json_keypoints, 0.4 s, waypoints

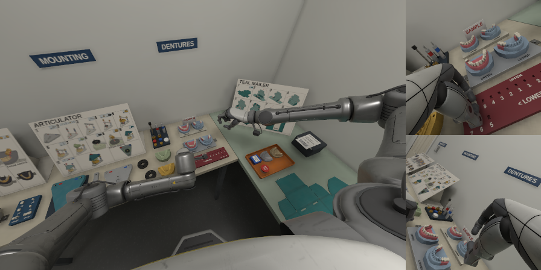R 621 -233 1020, 33 40 -85, 54 66 52, 6, tips 17 35 123, 19 66 124, 7 47 80, -10 44 71. L 537 -28 852, 5 -13 -99, -97 -22 -1, 0, tips 18 -40 122, 19 -61 123, 7 -47 75, -11 -43 67. Base. Head -12 48. Camera 132 -19 1526, 65 -14 -75, -21 -98 0
{"right": {"points": [581.6, -281.8, 1122.1, 614.4, -241.7, 1013.0, 628.2, -224.9, 1026.4], "thumb": [17.0, 35.0, 122.8], "index": [18.7, 66.3, 124.0], "middle": [6.6, 47.2, 80.2], "ring": [-10.4, 43.8, 71.5]}, "left": {"points": [531.1, -11.9, 970.8, 526.8, -29.8, 851.8, 546.3, -25.3, 852.1], "thumb": [17.9, -39.8, 121.8], "index": [19.0, -61.3, 122.9], "middle": [7.3, -47.0, 75.5], "ring": [-10.6, -43.4, 66.7]}, "base": [0.0, 0.0, 0.000], "head": [-0.216, 0.843]}

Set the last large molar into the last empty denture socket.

{"right": {"points": [581.5, -282.0, 1122.0, 614.5, -241.7, 1013.2, 628.0, -225.3, 1026.2], "thumb": [16.5, 34.4, 122.9], "index": [18.7, 66.3, 123.9], "middle": [6.6, 47.4, 80.4], "ring": [-10.4, 43.8, 71.6]}, "left": {"points": [530.7, -12.2, 977.9, 526.2, -30.1, 858.9, 545.7, -25.6, 859.2], "thumb": [17.9, -41.6, 121.3], "index": [19.3, -60.0, 122.5], "middle": [7.3, -46.8, 74.3], "ring": [-10.6, -44.4, 65.7]}}
